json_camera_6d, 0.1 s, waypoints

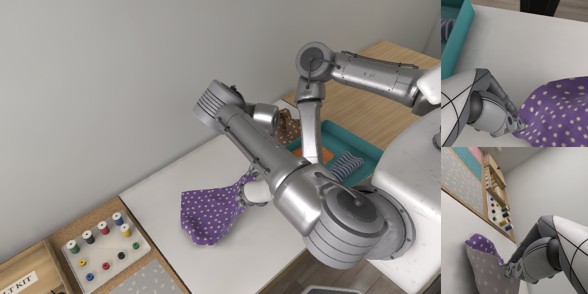R 68 179 1013, -32 38 87, -95 -5 -32, 0, tips 17 43 136, 18 55 136, 7 48 67, -11 46 60. L 112 100 1174, -61 65 45, -79 -55 -27, 0, tips 17 -42 136, 18 -56 136, 7 -48 68, -12 -47 60. Base. Camera 1783, -5 -71 -70
{"right": {"position": [0.068, 0.179, 1.013], "rotation": [0.082, 0.922, -0.379, -0.945, -0.048, -0.322], "gripper": 0.000, "thumb": [0.017, 0.043, 0.136], "index": [0.018, 0.055, 0.136], "middle": [0.007, 0.048, 0.067], "ring": [-0.011, 0.046, 0.060]}, "left": {"position": [0.112, 0.100, 1.174], "rotation": [-0.072, 0.522, -0.850, -0.790, -0.550, -0.271], "gripper": 0.000, "thumb": [0.017, -0.042, 0.136], "index": [0.018, -0.056, 0.136], "middle": [0.007, -0.048, 0.068], "ring": [-0.012, -0.047, 0.060]}, "base": [0.000, 0.000, 0.000]}

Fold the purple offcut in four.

{"right": {"position": [0.063, 0.163, 1.002], "rotation": [-0.041, 0.927, -0.372, -0.968, -0.128, -0.213], "gripper": 0.000, "thumb": [0.020, 0.065, 0.128], "index": [0.022, 0.036, 0.127], "middle": [0.007, 0.048, 0.067], "ring": [-0.011, 0.045, 0.061]}, "left": {"position": [0.106, 0.061, 1.152], "rotation": [-0.020, 0.455, -0.890, -0.824, -0.512, -0.243], "gripper": 0.000, "thumb": [0.020, -0.064, 0.127], "index": [0.022, -0.037, 0.128], "middle": [0.007, -0.048, 0.068], "ring": [-0.011, -0.046, 0.060]}, "base": [0.000, 0.000, 0.000]}
